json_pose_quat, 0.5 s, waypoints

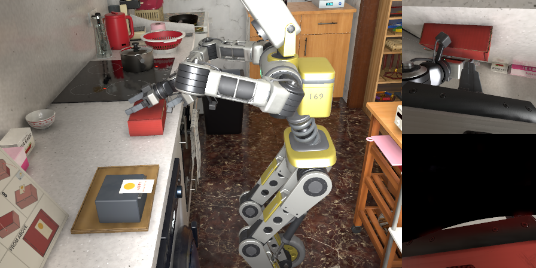R 616 -58 75, 90 13 -41, -14 99 0, 99. L 437 15 114, 82 -21 -53, 24 97 0, 0. Base. Camera 173 1309 684, 11 -88 -47, -99 -10 -5
{"right": {"position": [0.616, -0.058, 0.075], "rotation": [0.541, -0.060, 0.838, 0.037], "gripper": 0.099}, "left": {"position": [0.437, 0.015, 0.114], "rotation": [0.481, 0.108, 0.868, -0.059], "gripper": 0.000}, "base": [0.000, 0.000, 0.000]}

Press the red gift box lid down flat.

{"right": {"position": [0.616, -0.059, 0.075], "rotation": [0.579, -0.058, 0.812, 0.041]}, "left": {"position": [0.438, 0.015, 0.113], "rotation": [0.481, 0.108, 0.868, -0.058]}}
